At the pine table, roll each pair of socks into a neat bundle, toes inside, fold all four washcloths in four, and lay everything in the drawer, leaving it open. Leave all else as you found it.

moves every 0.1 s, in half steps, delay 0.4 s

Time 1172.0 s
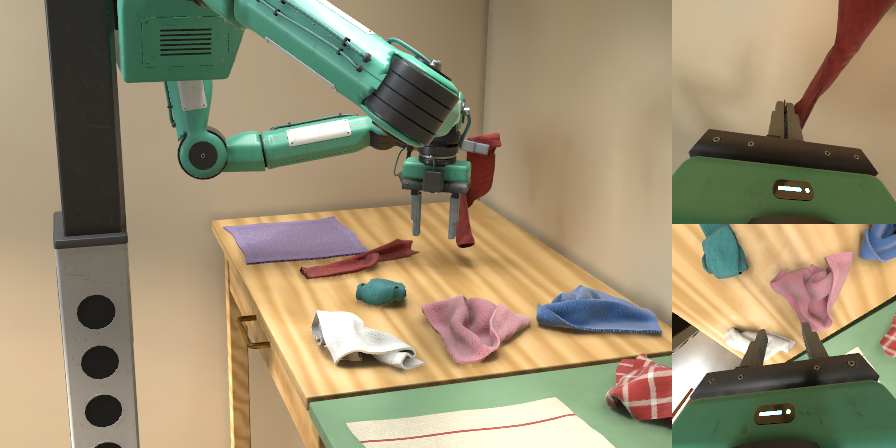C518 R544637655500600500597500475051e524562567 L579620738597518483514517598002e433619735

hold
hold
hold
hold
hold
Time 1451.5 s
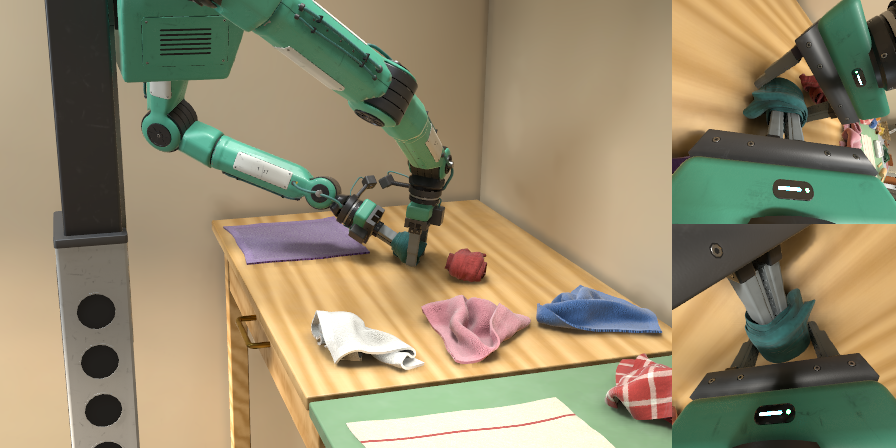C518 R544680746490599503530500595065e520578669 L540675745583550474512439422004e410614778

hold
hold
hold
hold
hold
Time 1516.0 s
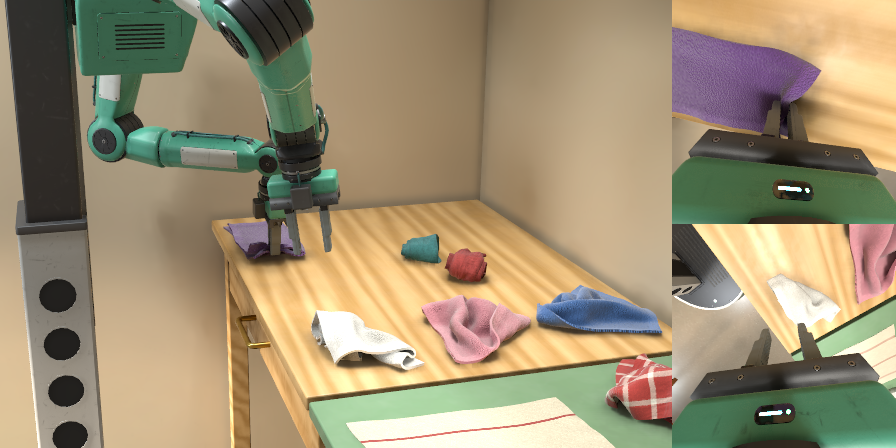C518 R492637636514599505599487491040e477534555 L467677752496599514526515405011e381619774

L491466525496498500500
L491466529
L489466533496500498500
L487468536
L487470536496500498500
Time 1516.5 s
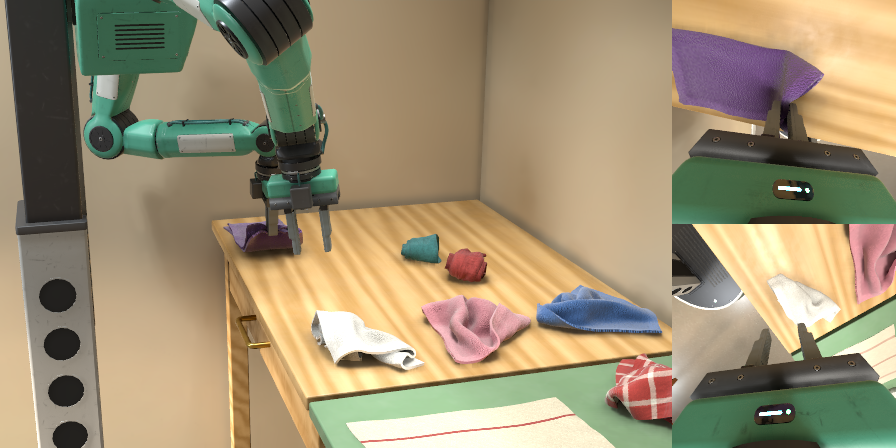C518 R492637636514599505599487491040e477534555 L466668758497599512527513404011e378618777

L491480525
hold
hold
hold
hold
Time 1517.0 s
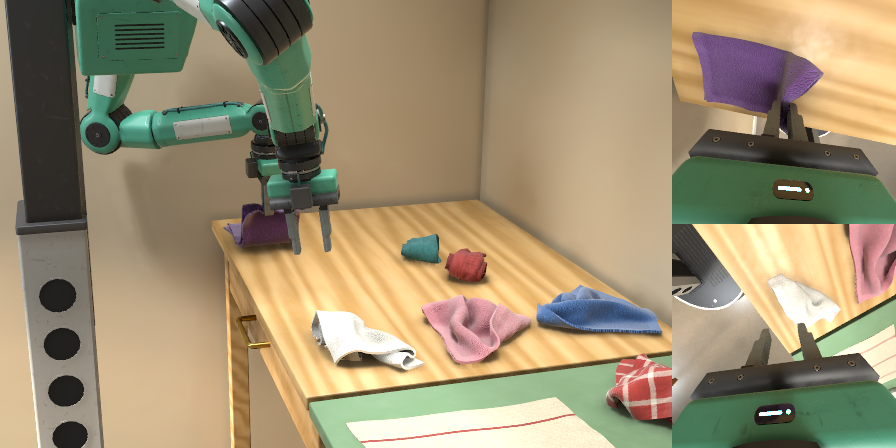C518 R492637636514599505599487491040e477534555 L464660766498600509527510404011e375616782

hold
B500492500
B500479500
B500464499
L501496489502500501500 B500453498
B499446498
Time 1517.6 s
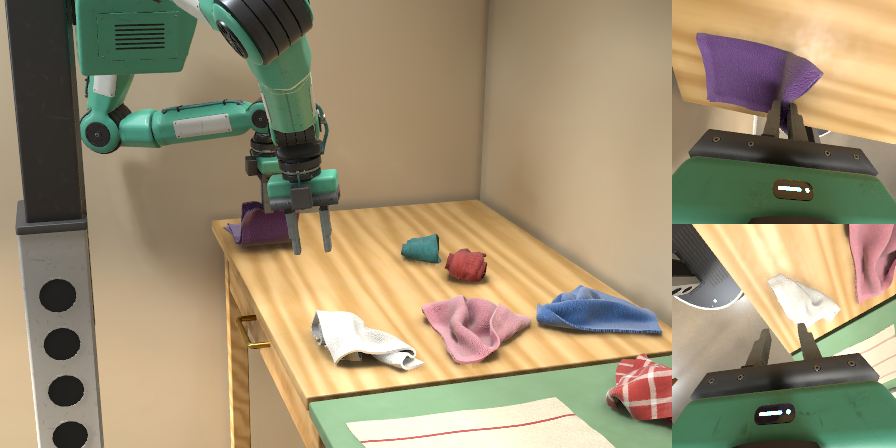C518 R492637636514599505599487491040e478534554 L464660766498600509527510404011e375616782

B499443499
L496500503 B500446499
B500452499
B500463499
B500476499
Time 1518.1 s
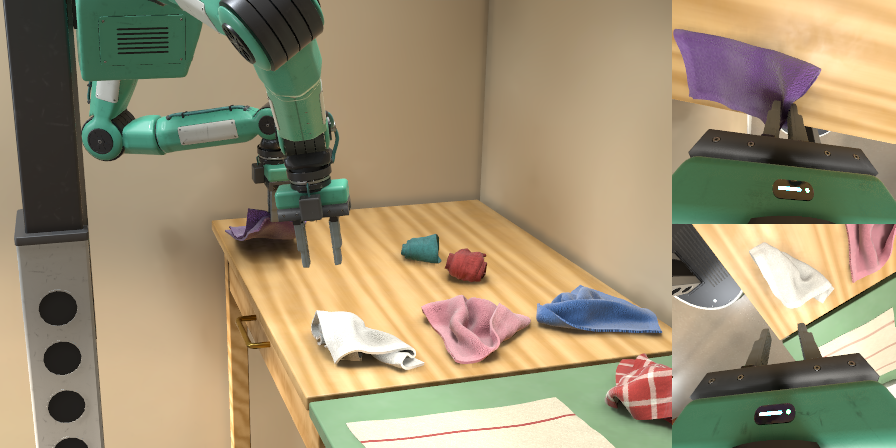C518 R497638613514599505599487491040e483534530 L470660743497599510526510404011e382616758

hold
hold
B500500500
hold
hold
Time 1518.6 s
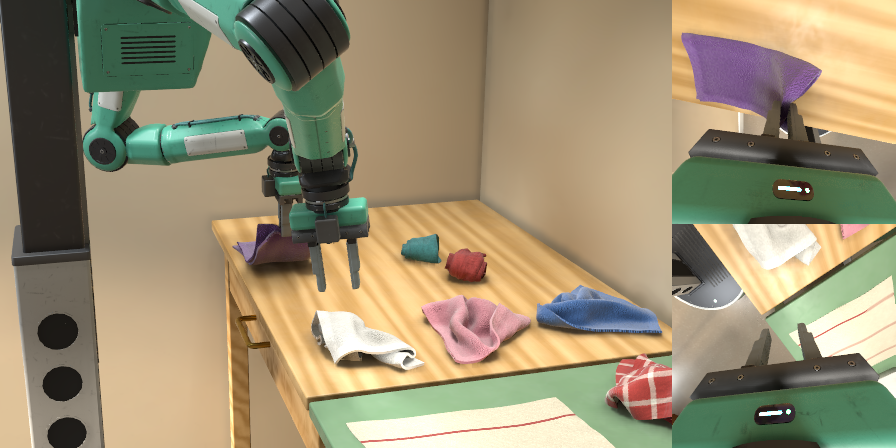C518 R503638593514599505599487490040e488534513 L476660723497599510526510404011e387616742

hold
hold
hold
hold
hold
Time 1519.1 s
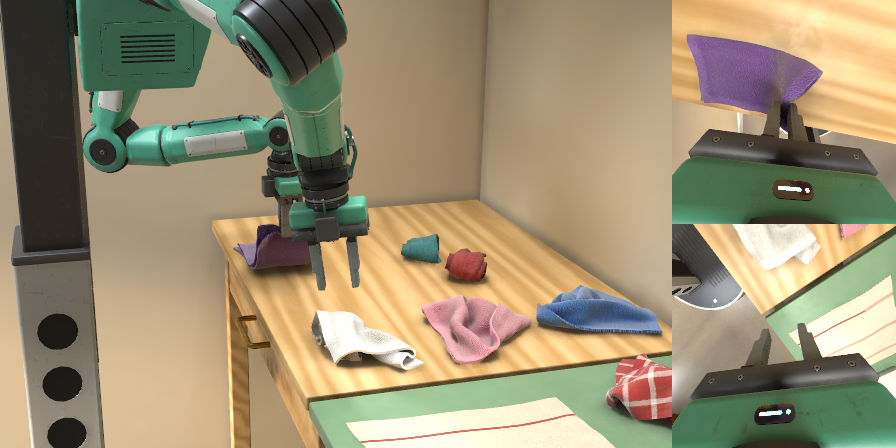C518 R502637594514599504599487490040e487534513 L475660724498600509526510404011e387616741

hold
L494494511494500499500
L491490522487500495500
L489488530482500495500
L489490530482500495500
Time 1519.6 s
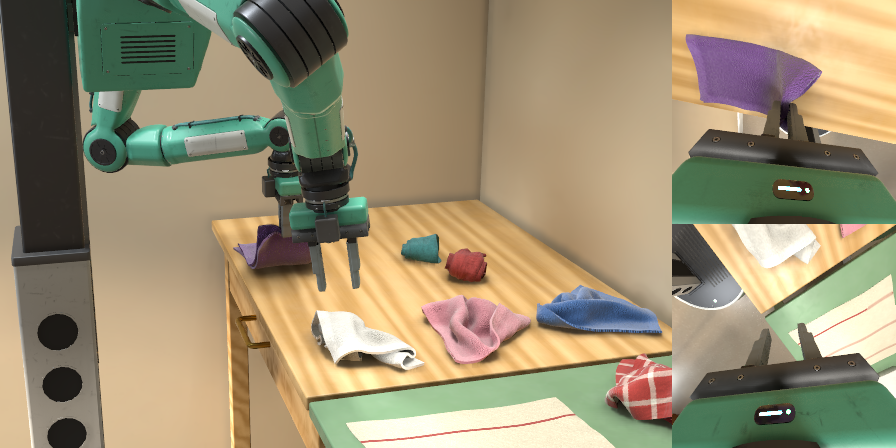C518 R502637594514599505599487490040e487534513 L475660724498600510526510404011e387616741

L489492530484500496500
L489494528484500496500
L489494530482500495500
L489496533480500494500
L487498534480500494500
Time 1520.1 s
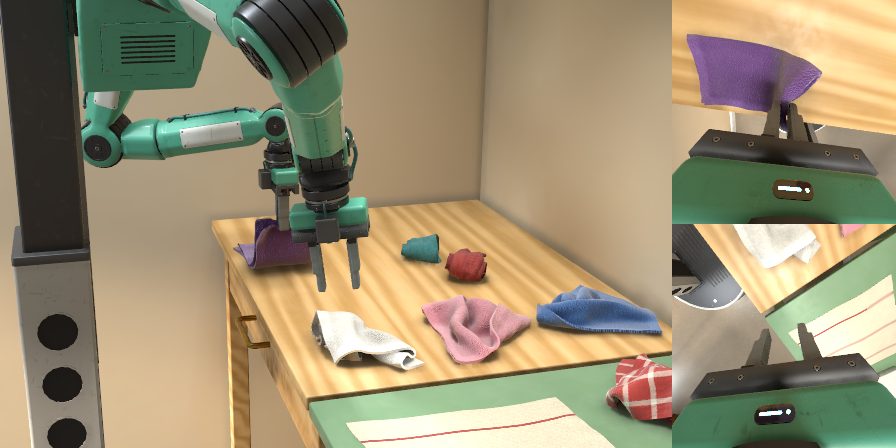C518 R502637594514599505599487490040e487534513 L473658730501600497526497404011e381613746

L486500535480500494500
L488498535480500494500
L488500535478500495500
L487502536478500495500
L487506536480500494500
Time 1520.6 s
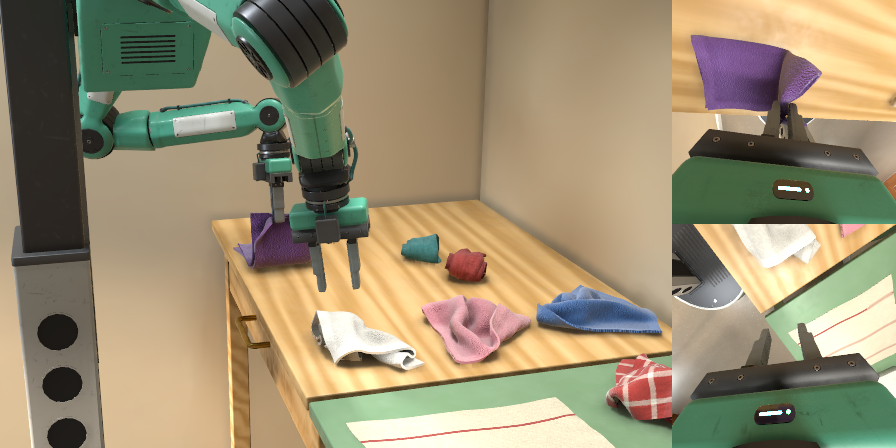C518 R502637594514599505599487490040e487534513 L471657737505598481526481405011e375610750

L487512538480500494500
L487518538479500493500
L487520536479500493500
L488522535480500494500
L489524533482500495500
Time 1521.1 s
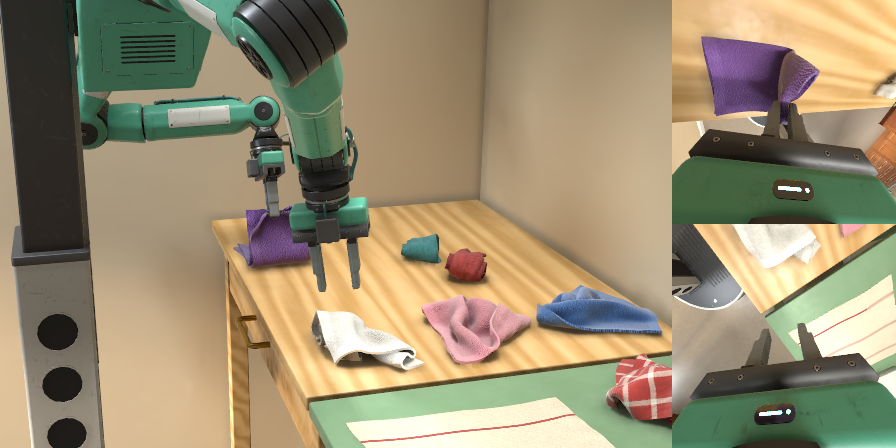C518 R502637594514599505599487490040e487534513 L468658748511591461524459412011e369606756

L490526531484500496500
L489530528484500496500
L490530527484500496500e516508499
L492528523486500497500
L493526517489500499500
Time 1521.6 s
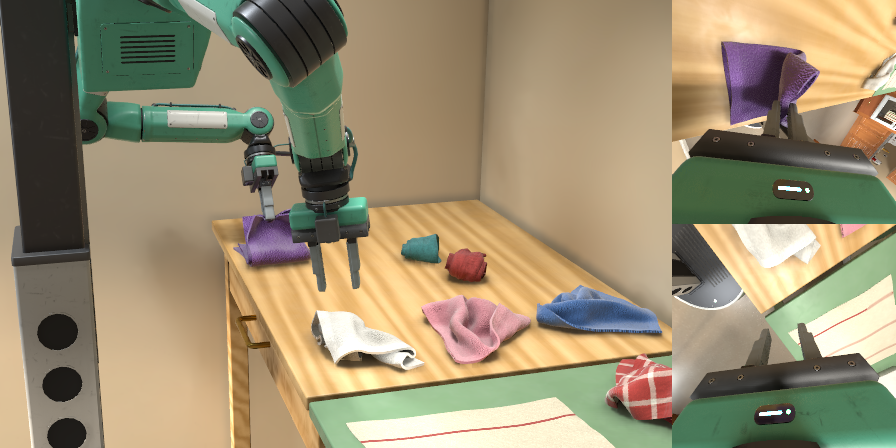C518 R502637594514599505599487490040e487534513 L465664757516582444521442421011e369605758

L494522515492500498500
L494518515495500497500
L493516512496500498500
L495514509496500500500
L498508504
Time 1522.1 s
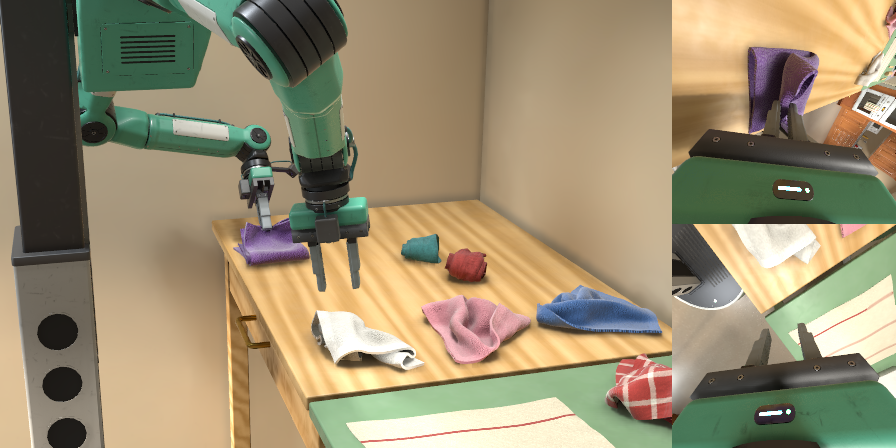C518 R502637594514599505599487490040e487534513 L463671763518574435519432429011e373606759

hold
hold
hold
hold
hold
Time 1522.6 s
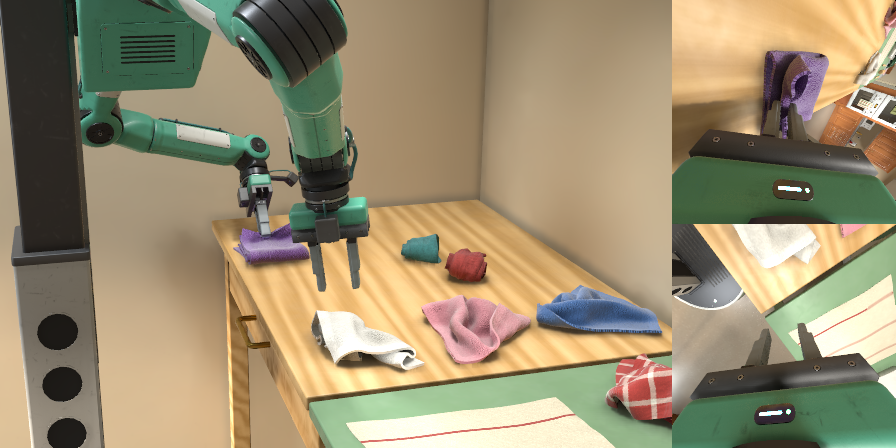C518 R502637594514599505599487490040e487534513 L462675765518571432519429432011e375607760

L498500499
hold
hold
hold
L498498504
L497500505
L496500507
L496500507
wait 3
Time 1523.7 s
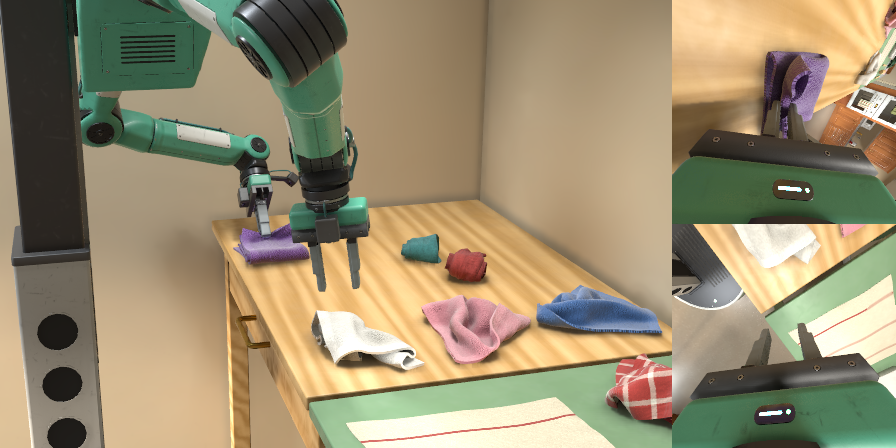C518 R502637594514599505599487490040e487534513 L462676766518571432519429432011e375607760

L498496499
L498496499501498498510
L498496499501498498506
L498494499500500500512
hold
L497496501
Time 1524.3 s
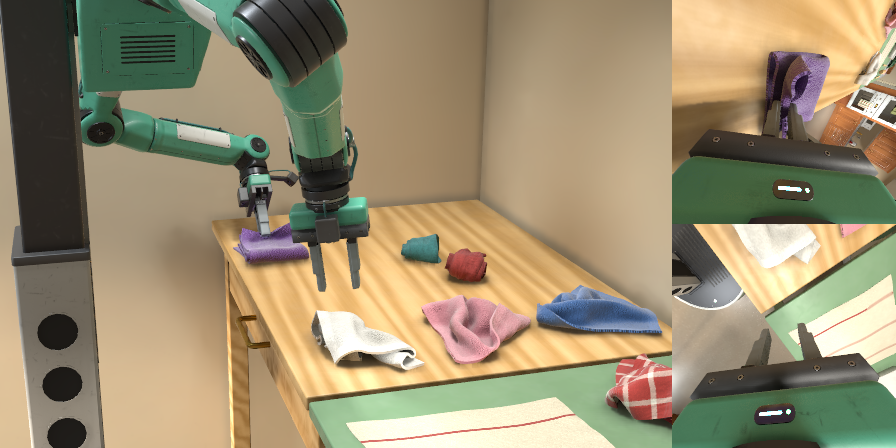C518 R502637594514599505599487490040e487534513 L462675767518571432519429432011e375606760

L497496505
L494496511503500499500
L493496517504500500500
L492496519504500502500
L493494521505500503500
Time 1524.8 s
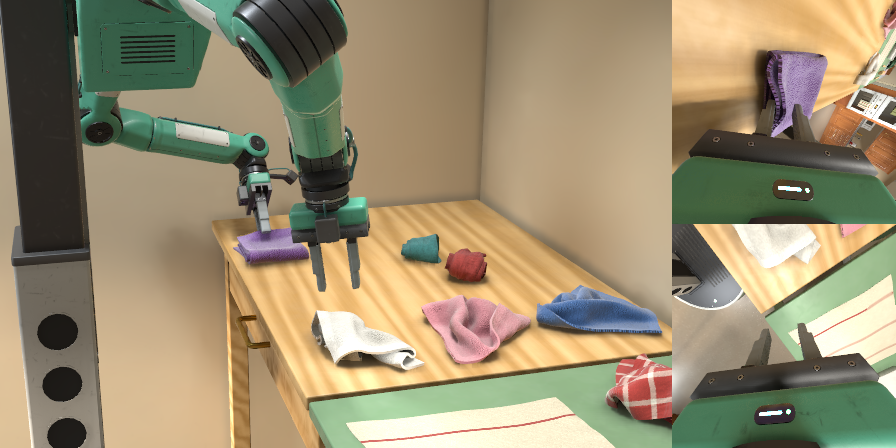C518 R502637594514599505599487490040e487534513 L462675767519571432519429432026e374606760

L494490520508500502500
L493484517511500501500
L492478516512500502500
L493472512512500504500
L497468510512498504500
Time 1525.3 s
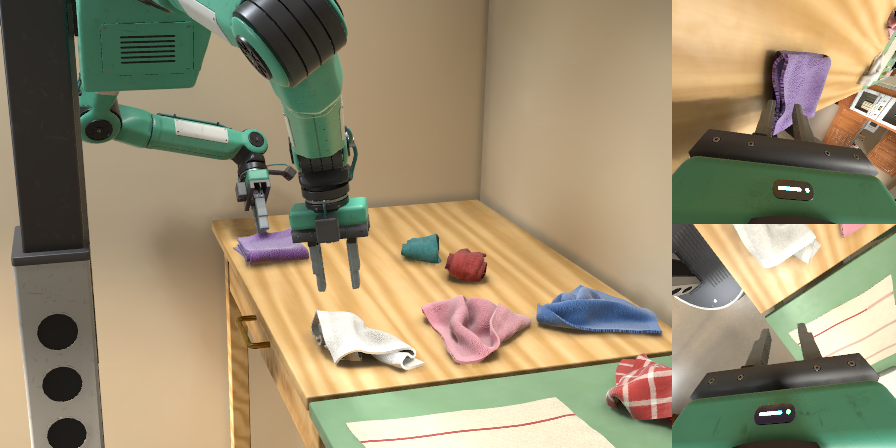C518 R502637594514599505599487490040e487534513 L461673772518574435520433429026e373604763

L498470504515496506500
L499472497518492509503
L501470489519490510500
L501470485518490509500
L503470481518490509500
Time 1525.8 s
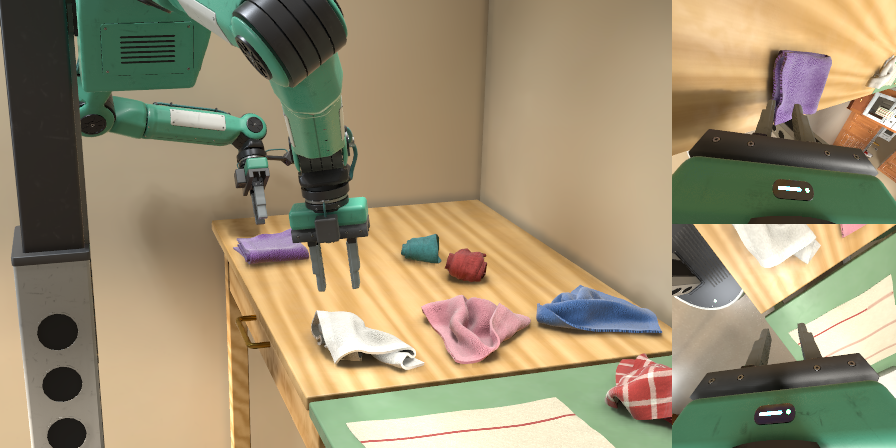C518 R502637594514599504599487490040e487534513 L460667775516581444523442422026e369601765

L505470478518490509500
L506470472518488509500
L505472469518490509500
L502482479511494506500
L499492493
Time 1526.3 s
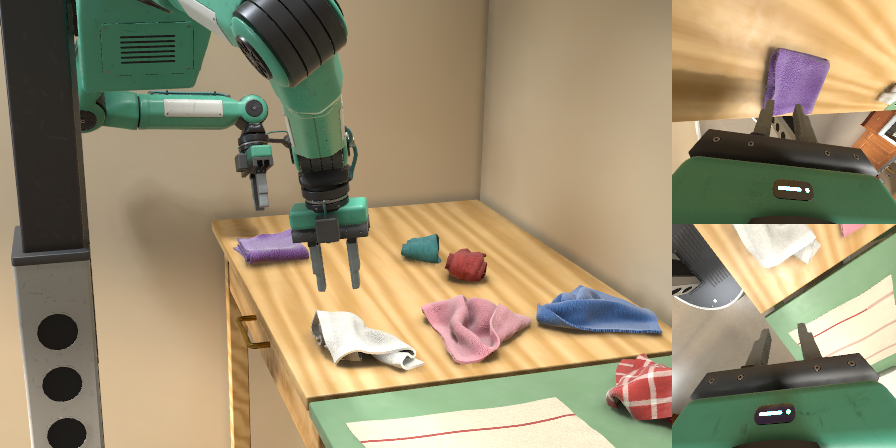C518 R502637594514599505599487490040e487534513 L460660772513590459533457416029e366600764

hold
hold
hold
hold
R514504508501512503500
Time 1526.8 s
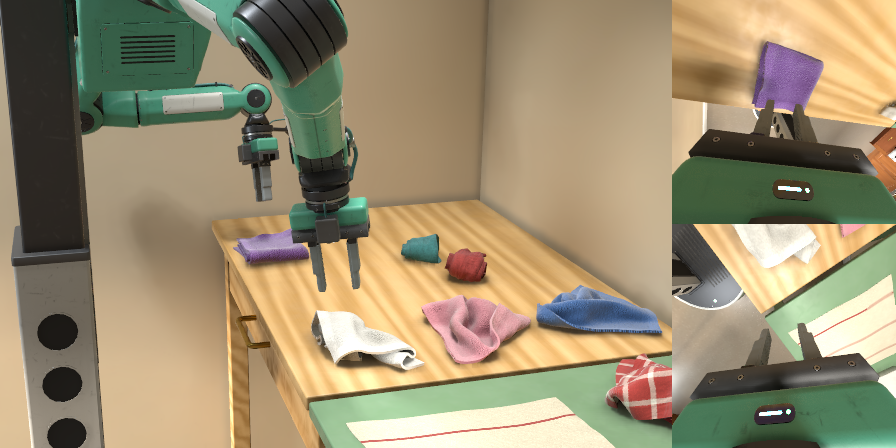C518 R502637594514599505599487490040e487534513 L462654766509595471542470414029e366601763

R532508517503524504500
R541510522503528506500 L500500500
R540512519503530506500
R540514519503530506500
R537514520503528506500
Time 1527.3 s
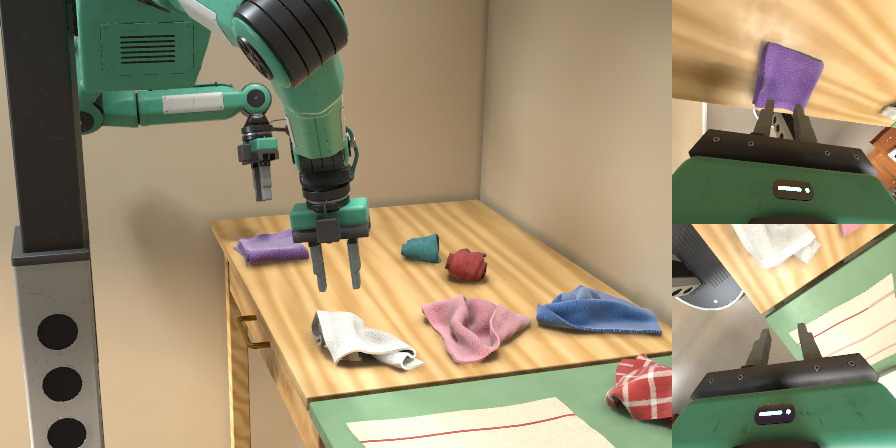C518 R504638595513599504598488484040e490535515 L462654767509595470542469414029e366601763

R539514521504528505500
R541516522504528505500
R541518522503530506500
R541520522502530505500e534514529
R541520522502528505500e534512529
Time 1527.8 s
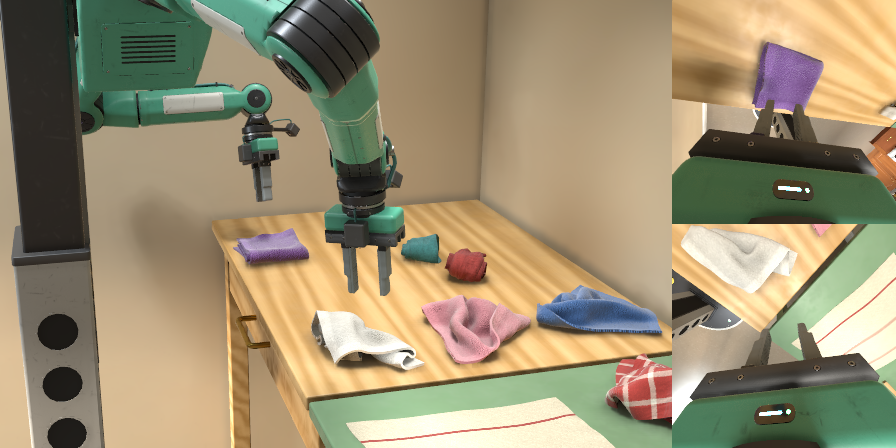C518 R515641600508600505592495461040e497538519 L462654767509595470542469414029e366601763

R542520520503528506500
R542520520503528504500
R541522522503530504500
R542524523503530504500
R542526523500528504500
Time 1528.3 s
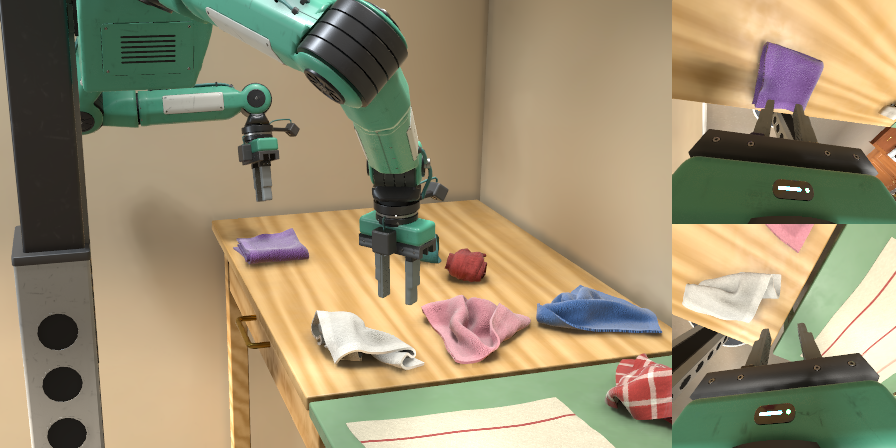C518 R527647606503600506576502435040e506543528 L462654767509595470542469414029e366601763

R542528523500528504500
R542530523501530503500
R545530522501530503500
R544532523501528503500e525522543
R544534523501528503500
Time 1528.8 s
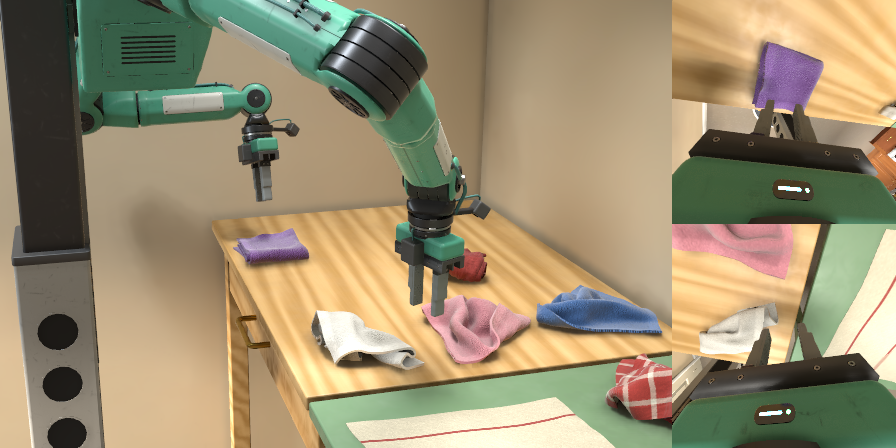C518 R539654613500600507556506417040e513549537 L462654767509595470542469414029e366601763

R542530523501528503500
R525520513
R507504504500506500500
R498498499
hold
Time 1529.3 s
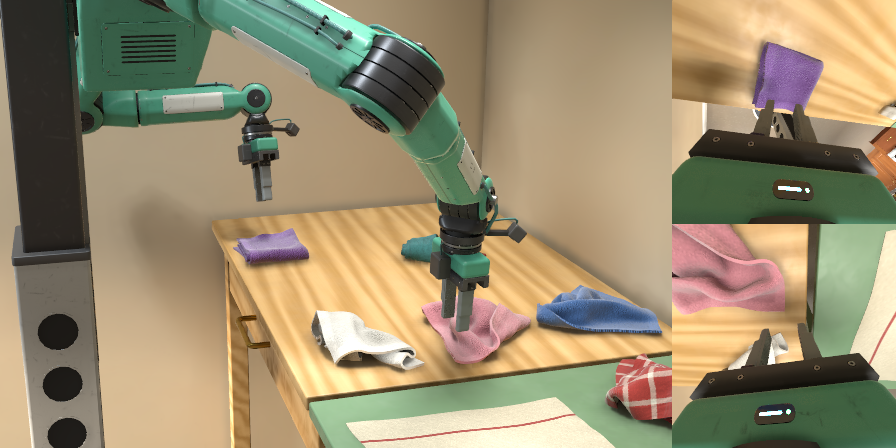C518 R552664619498600508531509405040e518556547 L462654767509595470542469414029e366601763

R497502501
R500514504
R502528508
R502534508501498498500
R501532507
